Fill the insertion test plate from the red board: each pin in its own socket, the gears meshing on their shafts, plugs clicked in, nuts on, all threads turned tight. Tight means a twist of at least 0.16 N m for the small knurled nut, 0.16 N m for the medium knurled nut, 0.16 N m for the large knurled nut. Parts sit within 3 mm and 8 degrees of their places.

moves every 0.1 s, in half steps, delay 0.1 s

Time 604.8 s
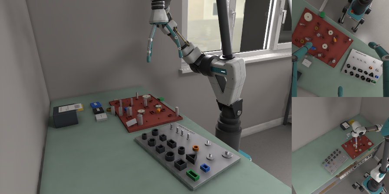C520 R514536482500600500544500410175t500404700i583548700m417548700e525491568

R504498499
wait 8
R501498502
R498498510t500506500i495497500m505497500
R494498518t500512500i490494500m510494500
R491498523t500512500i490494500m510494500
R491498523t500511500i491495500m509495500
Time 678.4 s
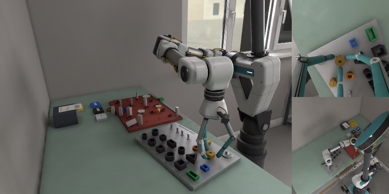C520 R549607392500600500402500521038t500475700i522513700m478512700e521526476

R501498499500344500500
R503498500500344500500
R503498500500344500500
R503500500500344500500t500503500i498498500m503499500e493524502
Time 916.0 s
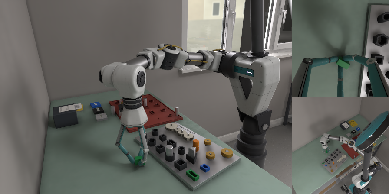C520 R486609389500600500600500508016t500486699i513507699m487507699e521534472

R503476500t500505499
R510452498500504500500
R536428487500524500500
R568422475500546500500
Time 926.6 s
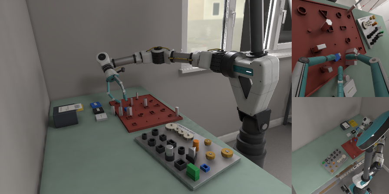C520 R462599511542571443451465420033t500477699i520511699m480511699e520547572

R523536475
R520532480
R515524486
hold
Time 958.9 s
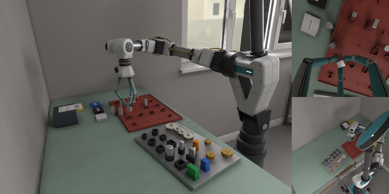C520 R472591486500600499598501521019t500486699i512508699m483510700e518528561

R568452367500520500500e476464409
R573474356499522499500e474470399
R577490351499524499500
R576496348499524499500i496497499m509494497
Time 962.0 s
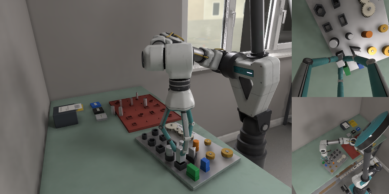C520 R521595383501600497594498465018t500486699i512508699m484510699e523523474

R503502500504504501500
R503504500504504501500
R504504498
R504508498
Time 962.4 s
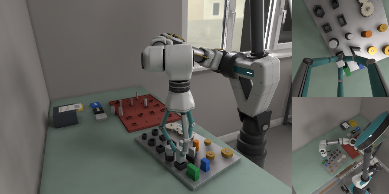C520 R521596383501600499593499463018t500486699i512508699m484510699e524523473

R503510500
R503512500
R503514500
R503514500
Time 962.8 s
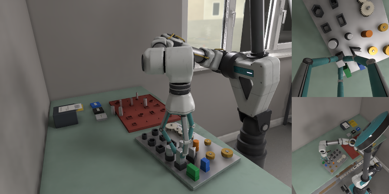C520 R521598383501600500593499462018t500486699i512508699m484510699e524524472

R503514500
R503512500
R501512499
R501512499
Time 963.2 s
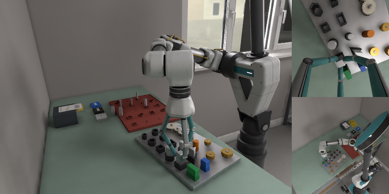C520 R521600383501600500593499462018t500486699i512508699m484510699e524525472

R503510500
R503506500
hold
hold
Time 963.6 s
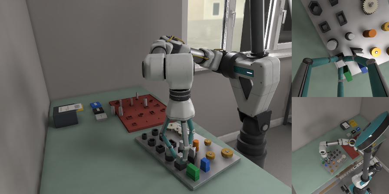C520 R521602383501600500593499462018t500486699i512508699m484510699e523526472

Rt500503499i499499499m504496498
Rt500499500i500500501m500500501
Ri501501500m499500500
Rt500498500i501501500m499501500
Rt500498500i502501500m498501500
Rt500497500i503501500m498501500
Rt500493500i507504500m494503500
Rt500493500i506503500m496502500
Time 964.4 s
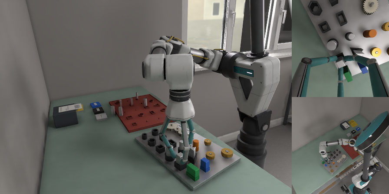C520 R521602383501600500593499462025t500483699i514509699m482512699e523526472

Rm499500500
Ri502500500
R501486501i501500500
R501462501
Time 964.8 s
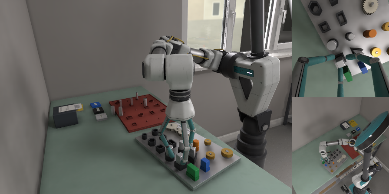C520 R521602383501600500593499462036t500476699i521512699m479513699e523526472

R490438520t500501500i499499500m501499500
R472424553t500505499i493496498m507496498
R449432591t500502500i499499500m501499500
R431454623t500502499i497498499m503498499
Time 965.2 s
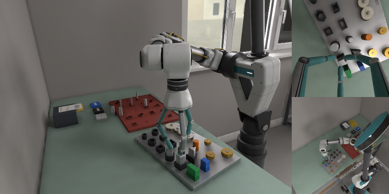C520 R518592389500600500593500462027t500479699i517509698m483510698e522521479

R420476643500498500500t500499501i502502501m498501501
R415492652i502501501
R413496655
R413498655501498499500e470502645
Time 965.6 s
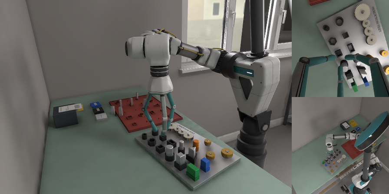C520 R507590408500600499593500463031t500478700i519511699m481511699e516519495

R413498655
R414498654503496500500
R414498654
R414500654
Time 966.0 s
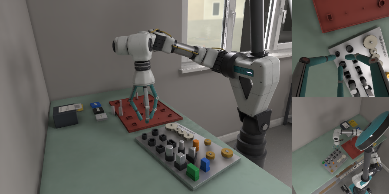C520 R493590433501600499593499464031t500478700i519511700m481511699e512519518

R414498654501498501500
R414498654
R414498656
R414498656501498501500e519518602
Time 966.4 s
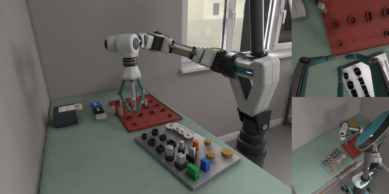C520 R479590457500600499594500465031t500478700i519511700m481511699e512522538

R415498652e521520594
R418498646e522518581
R429502627501498501500e516518563
R445508598
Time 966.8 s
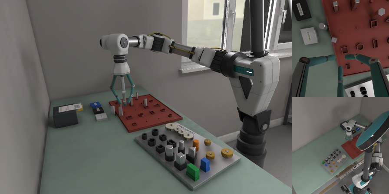C520 R466590481500600500594500466031t500478700i519511700m481511699e515525553

R467508564
R483506534
hold
hold
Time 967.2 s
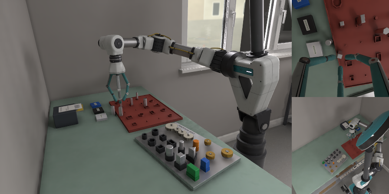C520 R460591491500600500594500467031t500478700i519511700m481511699e517527560

R503498500500500500500
hold
hold
R503514497500502500500
R503532497500504500500
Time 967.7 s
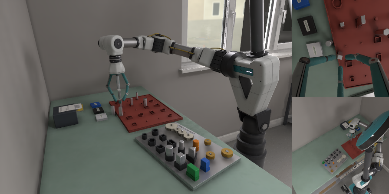C520 R460592492500600500594500467031t500478700i519511700m481511699e517527560

R503546497
R501550499
R501548499
R501542499
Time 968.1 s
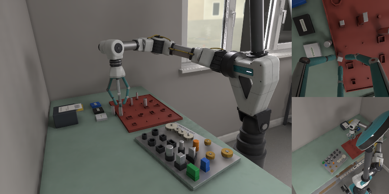C520 R460598491500600500594500465031t500478700i519511700m481511699e517529560

R503530500
hold
hold
Rt500504500i497499500m502499500
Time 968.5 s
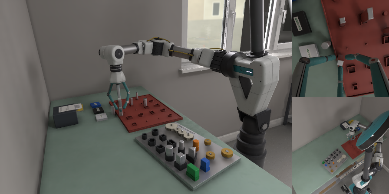C520 R459603491500600500594500465031t500478700i519511700m481511699e516532561

Rt500506500i495498500m504498500
Rt500506500i495498500m504498500
Rt500506500i496497500m504498500
Rt500506500i496497500m504498500
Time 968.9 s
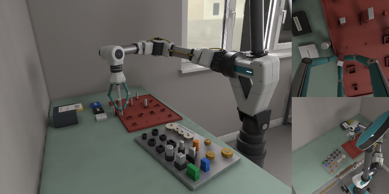C520 R459604491500600500594500465022t500484700i515509700m485509699e516532561

Rt500506500i496497500m504498500
Rt500502499i497499499m502498499
Rt500505498i492496497m508495497
Rt500505497i491496496m509495496
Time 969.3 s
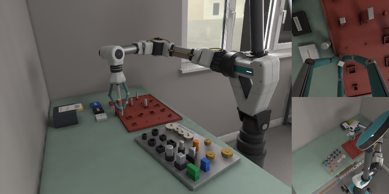C520 R459604491500600500594500465015t500489700i513507700m486508700e516532561

Ri492497497m509496497
hold
Rt500504499
hold
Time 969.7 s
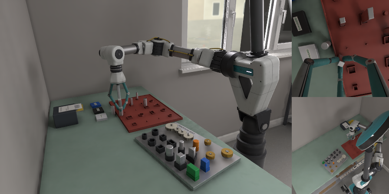C520 R459604491500600500594500465013t500490699i511506699m487507699e516532561

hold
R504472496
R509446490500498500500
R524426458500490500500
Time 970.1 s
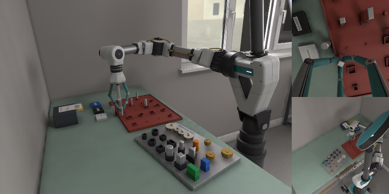C520 R459603491500600500594500465013t500490699i511506699m487507699e516532561

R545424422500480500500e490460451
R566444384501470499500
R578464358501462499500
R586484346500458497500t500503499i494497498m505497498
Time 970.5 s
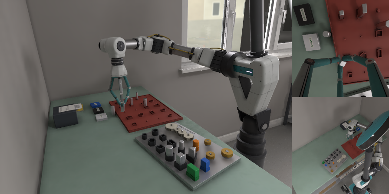C520 R464593482500600500596500473007t500493698i509505698m490506698e516526555

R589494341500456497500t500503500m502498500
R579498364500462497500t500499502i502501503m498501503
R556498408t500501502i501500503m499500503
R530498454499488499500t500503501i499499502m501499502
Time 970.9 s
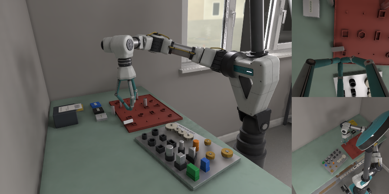C520 R477591459502600501600498495001t500494699i506504698m493504698e512524540

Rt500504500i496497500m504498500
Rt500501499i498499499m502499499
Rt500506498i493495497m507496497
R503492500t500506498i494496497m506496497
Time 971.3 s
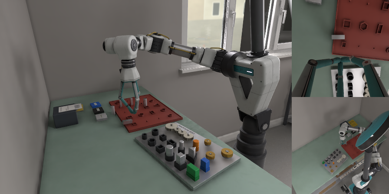C520 R480591453502600500600498500000t500495700i506504700m494504700e511524536

R499478501501502499500t500499499i500499498m501500498
R492468503505508494500t500489500i508504500m492504500
R476472508512520487500t500485500i512506500m488507500
R461482514519532479500i511506501
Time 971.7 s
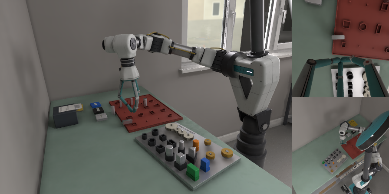C520 R480589453503600501600497499004t500492699i507504699m493504699e511523535

R450494520524540473500
R443498522528544471500t500498500i502501500
R442500523531546471500t500499500
R447504523531544474500
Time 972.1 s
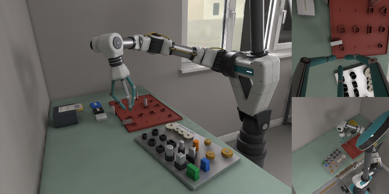C520 R473587457517598509597485480028t500480700i518510700m482510699e510524525

R460510518527534479500e503528382
R472512513522524485500e510520402
R484516509518518489500e515510414
R486514509514516494500e513508423
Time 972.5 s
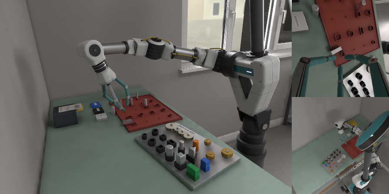C520 R467589461534592519588477458029t500479700i518510700m482510699e510528508

R485514508511514497500e512516433
R486522506508510500500e506530449
R492530503507506501500
R497526503
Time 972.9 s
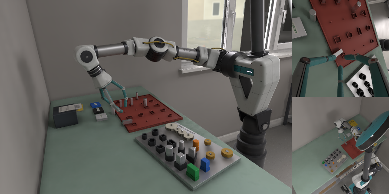C520 R465591462539590522583477449029t500479700i518510700m482510699e512529498

hold
hold
hold
hold
